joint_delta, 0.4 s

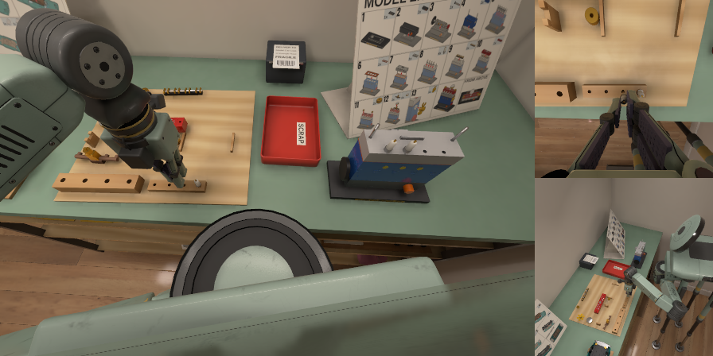R joints -107 104 62 139 59 96 -27, 458 147 76, 0 0 -100, -17 -99 0, 8. Torso joints 558. Base. Head -8 61. Camera 220 -9 449, 48 -7 -88, -15 -99 0

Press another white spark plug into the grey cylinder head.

R653561484440456496512492 B500500500
